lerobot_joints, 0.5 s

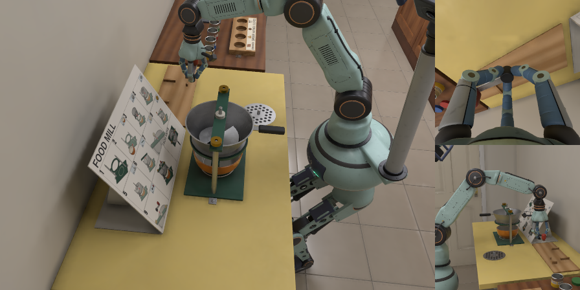R joints 32 21 78 6 70 -42, 459 -276 118, 1 -1 -100, 99 16 1, 17, tips 0 -16 146, 13 8 146, -16 9 146. Torso joints 161. Base. Camera 682 814 882, -21 -67 -71, -97 26 4
{"j1.pos": 31.7, "j2.pos": 21.4, "j3.pos": 78.3, "j4.pos": 5.8, "j5.pos": 69.8, "j6.pos": -42.1, "grip.pos": 12, "thumb_x.pos": 0.0, "thumb_y.pos": -16.0, "thumb_z.pos": 145.6, "index_x.pos": 13.0, "index_y.pos": 7.5, "index_z.pos": 145.9, "middle_x.pos": -15.7, "middle_y.pos": 8.7, "middle_z.pos": 146.3, "t1.pos": 161.4, "forward.pos": 0.0, "left.pos": 0.0, "turn_left.pos": 0.0}

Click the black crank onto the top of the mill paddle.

{"j1.pos": 21.4, "j2.pos": 11.0, "j3.pos": 79.8, "j4.pos": 3.3, "j5.pos": 78.1, "j6.pos": -31.2, "grip.pos": 24, "thumb_x.pos": 0.0, "thumb_y.pos": 17.0, "thumb_z.pos": 122.6, "index_x.pos": -25.0, "index_y.pos": -14.4, "index_z.pos": 107.8, "middle_x.pos": 25.4, "middle_y.pos": -15.3, "middle_z.pos": 106.3, "t1.pos": 161.4, "forward.pos": -0.1, "left.pos": 0.0, "turn_left.pos": 0.0}
